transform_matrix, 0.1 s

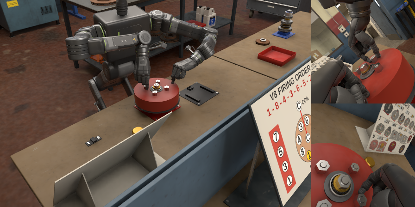R 455 -114 945, 1 0 -100, 83 -56 1, 9, tips 7 29 124, 18 62 125, 7 45 63, -10 43 56, -22 42 51. L 493 23 938, 1 -49 -87, -1 87 -49, 0, tips 21 -44 81, 17 -50 125, 6 -44 74, -10 -40 66, -22 -39 60. Base. Camera 1424 -686 1639, -69 44 -58, 55 83 -3
right matrix: 0.559 0.829 0.007 0.455 0.829 -0.559 -0.004 -0.114 0.001 0.008 -1.000 0.945; gripper: 0.009; thumb: 0.007 0.029 0.124; index: 0.018 0.062 0.125; middle: 0.007 0.045 0.063; ring: -0.010 0.043 0.056; little: -0.022 0.042 0.051
left matrix: -1.000 -0.009 0.013 0.493 -0.014 0.872 -0.489 0.023 -0.007 -0.489 -0.872 0.938; gripper: 0.000; thumb: 0.021 -0.044 0.081; index: 0.017 -0.050 0.125; middle: 0.006 -0.044 0.074; ring: -0.010 -0.040 0.066; little: -0.022 -0.039 0.060
base: 0.000 0.000 0.000

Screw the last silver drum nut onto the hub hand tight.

right matrix: 0.560 0.829 0.006 0.455 0.829 -0.560 -0.004 -0.114 0.000 0.007 -1.000 0.945; gripper: 0.013; thumb: 0.009 0.025 0.124; index: 0.017 0.066 0.125; middle: 0.007 0.044 0.064; ring: -0.011 0.042 0.056; little: -0.022 0.041 0.052
left matrix: -1.000 -0.008 0.012 0.493 -0.013 0.873 -0.488 0.023 -0.006 -0.488 -0.873 0.936; thumb: 0.022 -0.045 0.081; index: 0.016 -0.053 0.125
